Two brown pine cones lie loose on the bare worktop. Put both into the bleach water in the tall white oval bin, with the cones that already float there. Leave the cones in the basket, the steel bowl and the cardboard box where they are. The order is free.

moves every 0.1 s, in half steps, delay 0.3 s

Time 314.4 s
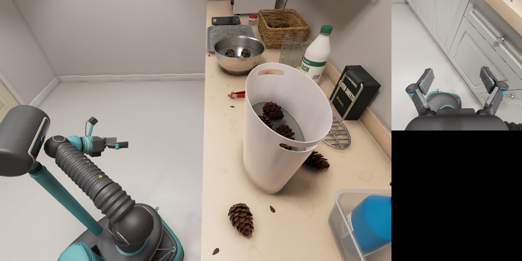C545 R414666402569551552572463440096e447663315

hold
R500496500
R500484500e500484500
R500468500e500466500
R500454500e500456500
R500446500e497456501
R500450500e497458501
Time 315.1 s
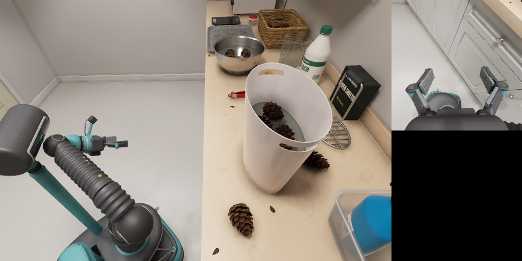C545 R414663402569551552572463440096e447662315

R500458500e500458500
R500460500e500458500
R500460500e500458500
R500460500e500458500
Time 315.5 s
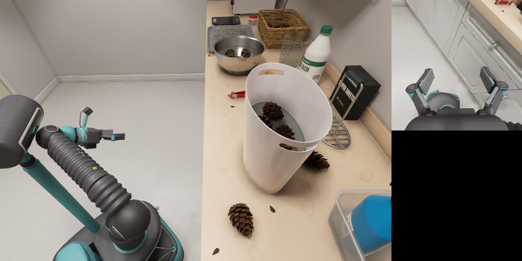C545 R414653402569551551572463441096e447653315

R500460500e500458500
R500466500e503460499
R500480500e503470499
R500494500
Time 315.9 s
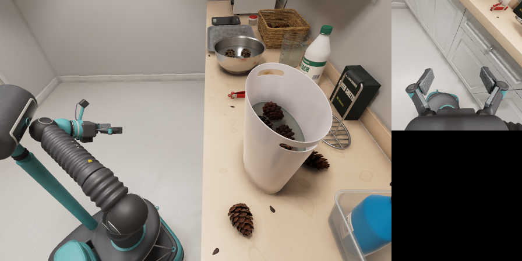C545 R414644402569551551572463440096e447644315

hold
hold
hold
R502500501500500500492
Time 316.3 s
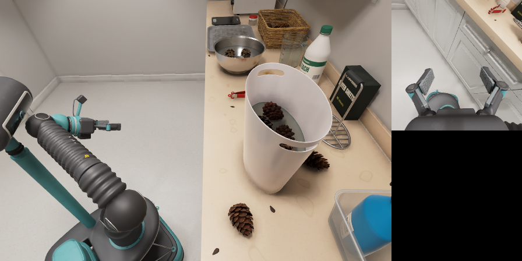C545 R414641402569551552572463440096e447638315

R507500498500506500500
R516498497499512502500
R528498496501520504500
R540498492501528504500
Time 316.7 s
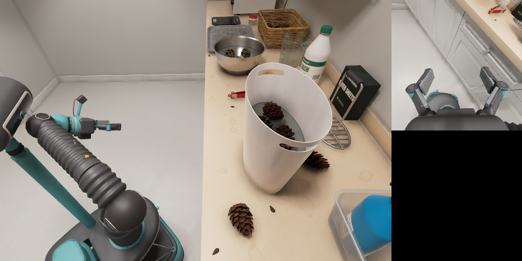C545 R414641402569551551571464440096e447638315

R550498486501534504500
R555496484503536505500
R559494479504536508500
R560492475504536508500
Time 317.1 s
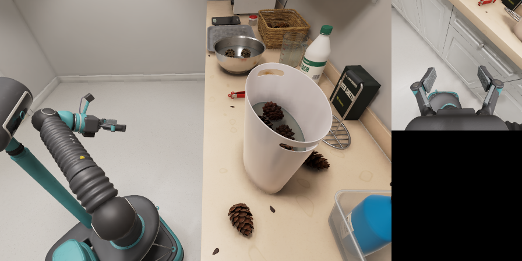C545 R421641401575553539561465429088e440637310

R560492471504536508500
R558490468504534508500
R559488464506534506500
R558488464506534506500
